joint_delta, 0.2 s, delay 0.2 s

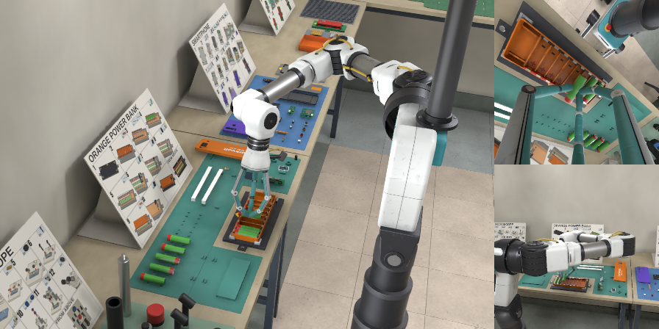R joints 77 57 -94 114 -99 70 138, 409 -150 53, 0 17 -99, -15 97 17, 10, tips 0 -14 196, 3 9 196, -4 9 196. Torso joints 405. Base. Camera 65 1356 1227, 20 -81 -55, -96 -27 6

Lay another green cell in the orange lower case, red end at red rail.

R488494506508496491594547t500538483i462470473m539471473 B500500500
